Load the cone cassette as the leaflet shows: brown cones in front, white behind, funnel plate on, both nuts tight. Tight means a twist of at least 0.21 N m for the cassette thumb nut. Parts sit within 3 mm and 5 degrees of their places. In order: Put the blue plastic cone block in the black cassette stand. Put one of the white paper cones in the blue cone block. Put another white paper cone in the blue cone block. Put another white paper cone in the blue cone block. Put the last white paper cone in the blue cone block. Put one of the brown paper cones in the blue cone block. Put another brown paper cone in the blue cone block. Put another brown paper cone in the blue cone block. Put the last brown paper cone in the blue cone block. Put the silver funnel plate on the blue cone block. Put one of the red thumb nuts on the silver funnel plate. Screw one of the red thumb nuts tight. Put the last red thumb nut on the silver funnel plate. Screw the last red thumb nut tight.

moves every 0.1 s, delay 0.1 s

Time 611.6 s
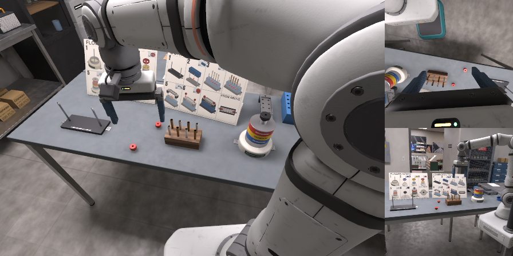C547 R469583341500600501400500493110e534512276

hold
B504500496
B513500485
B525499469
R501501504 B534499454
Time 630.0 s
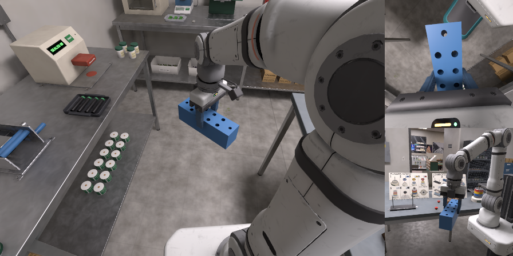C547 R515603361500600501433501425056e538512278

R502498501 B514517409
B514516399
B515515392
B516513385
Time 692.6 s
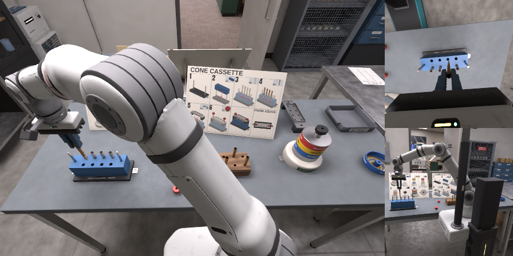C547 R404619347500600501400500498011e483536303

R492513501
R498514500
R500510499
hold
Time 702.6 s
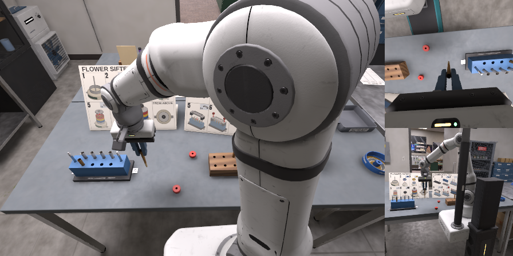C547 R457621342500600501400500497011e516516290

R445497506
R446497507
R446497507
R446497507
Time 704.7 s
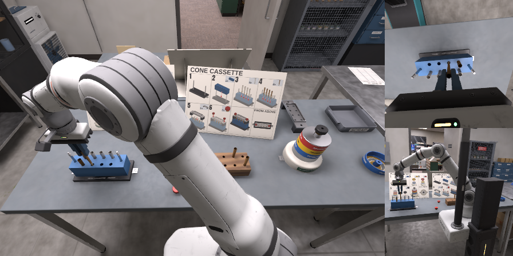C547 R411634347499600501400499497011e483536304

R500526500
R501520500
R501513500
R500506500
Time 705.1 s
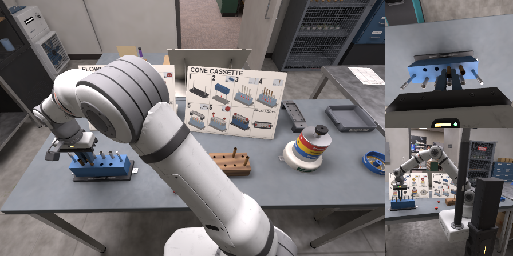C547 R411642347499600501400500497011e481539306

hold
hold
R500500500500500500513
hold
hold
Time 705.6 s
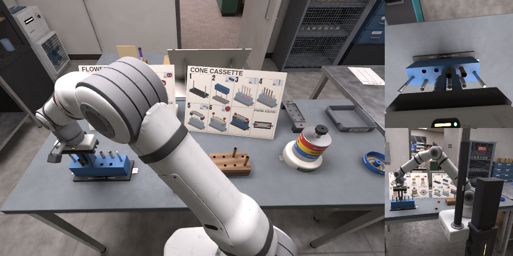C547 R411643347499600501400499497015e480539306

hold
hold
hold
R500498500
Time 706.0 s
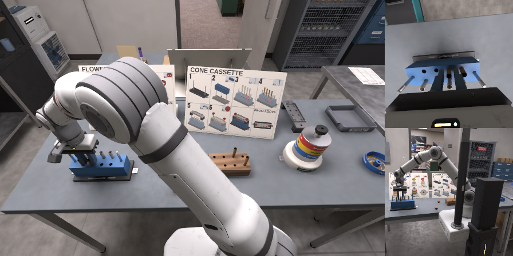C547 R411643347499600501400499497024e480539306

R500493500
R501485500
R504473500
R509465500
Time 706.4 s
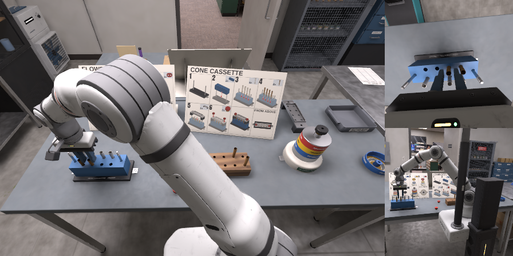C547 R411637347499600501400499497024e483536304

R522469502
R536480504
R547491505
R553498505
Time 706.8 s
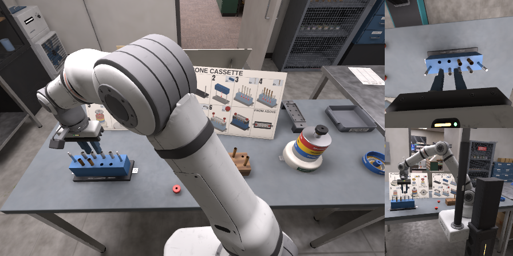C547 R425628348499600501400499497024e494528302

R556500505
R556500506
R555501506
R555501506
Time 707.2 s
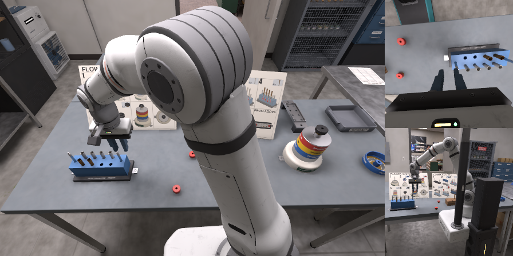C547 R448628351499600501400499497024e508521299

R555500505
R556500505
R556500505
R555501506
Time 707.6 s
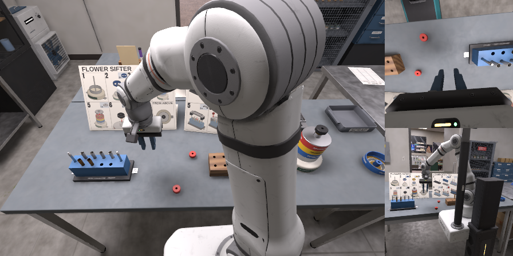C547 R472629354499600501400499497024e520516295

R555501506
R555500506
R556500506
R556500506
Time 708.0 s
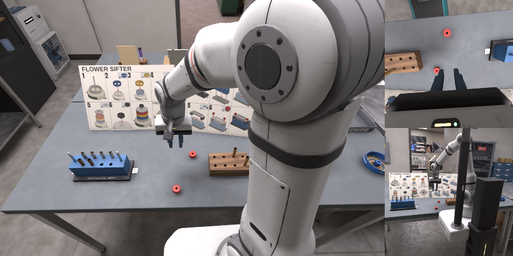C547 R495629356499600501400499497024e529514290

R556501506
R555500507
R555500506
R555500507
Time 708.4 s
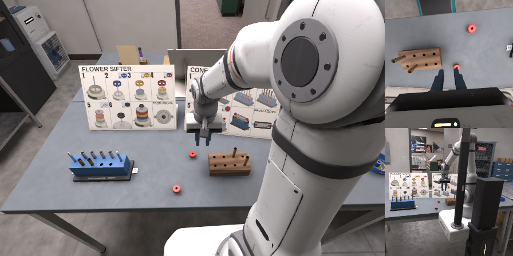C547 R519629359499600501400499497024e536513287

R556501506
R554502506
R544507505
R532513505
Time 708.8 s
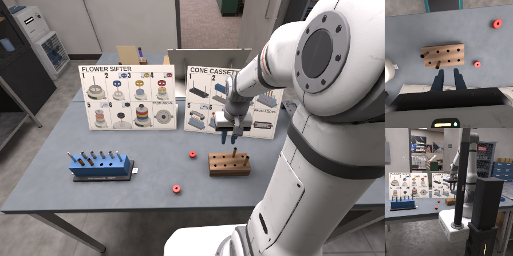C547 R540631361499600501400499497024e540513289

R518517503
R508516502
R502509501
R500503500
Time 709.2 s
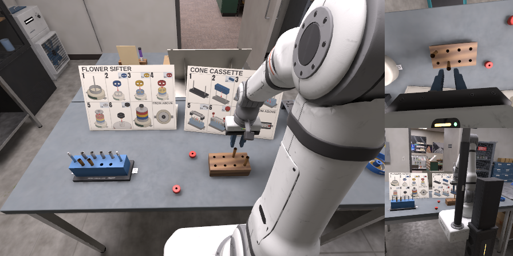C547 R545637362500600501400500497024e541514294

hold
hold
R500504500
R500508500
R500515500
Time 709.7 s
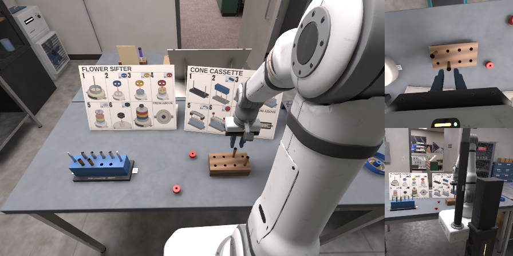C547 R545638362500600501400500497024e541514295

R500519500
R500517500
R500511501
R500505500
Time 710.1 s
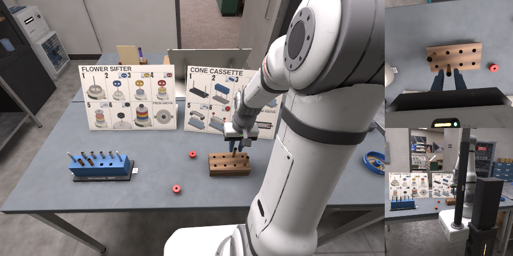C547 R545645362500600501400500497024e542516301

R500502500
hold
R500500499500500500485
hold
hold
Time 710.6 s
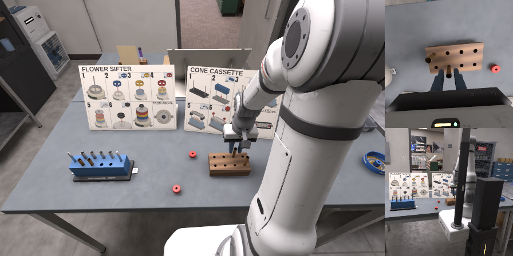C547 R545646362500600501400500497024e542516301

hold
hold
hold
hold
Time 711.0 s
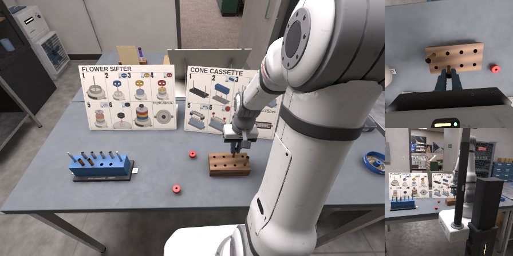C547 R545646362500600501400500497011e542516301

hold
R500493500
R500483500
R500470500
R500461500
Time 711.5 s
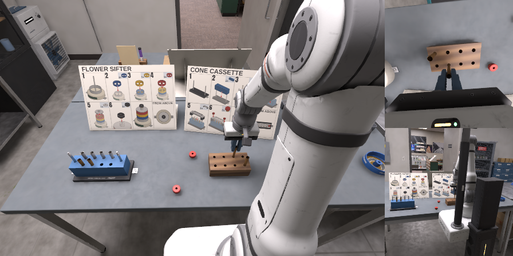C547 R545639361500600501400500497011e541515296

R497463498
R491472494
R479484488
R468492481
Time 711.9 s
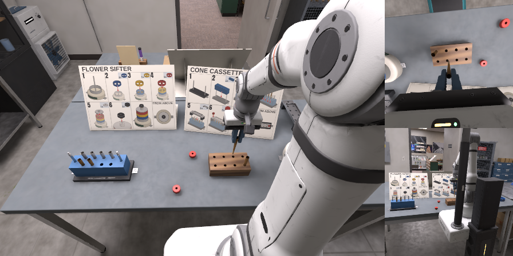C547 R541627359500600501400500497011e540512284

R459495474
R454496471
R452496471
R451496472
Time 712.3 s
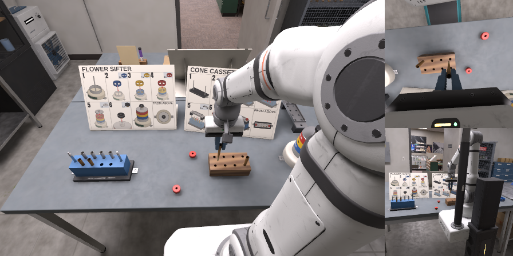C547 R522625348501600502400501497011e539511274

R449496475
R448496478
R446497483
R444497487
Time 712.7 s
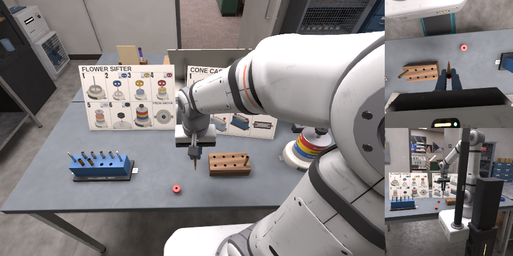C547 R501623338501600502400501497011e539511272

R443497492
R443496497
R443497502
R442497506
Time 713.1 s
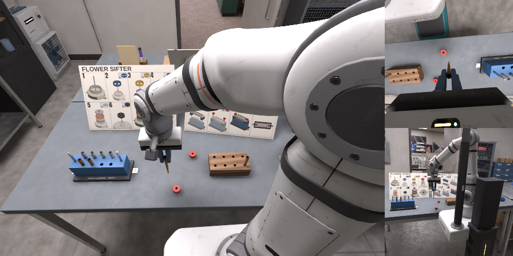C547 R474621336500600501400500497011e531512280

R442497509
R443497511
R444498513
R444498513
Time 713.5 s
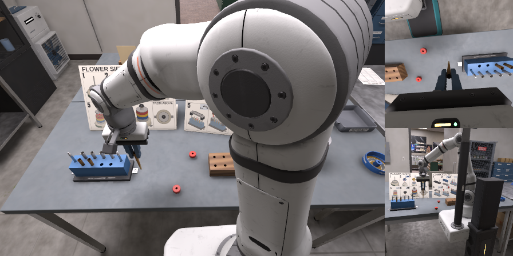C547 R453620340500600501400500497011e516516289

R444498513
R445497512
R447497512
R452499511
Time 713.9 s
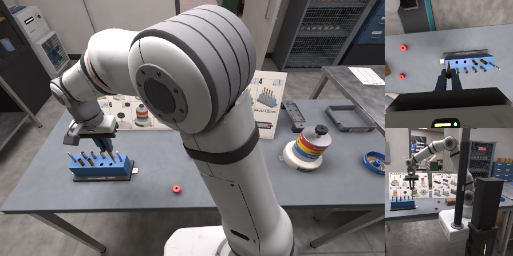C547 R430619345500600501400500498011e501523297

R464504508
R478509505
R490512502
R497514501
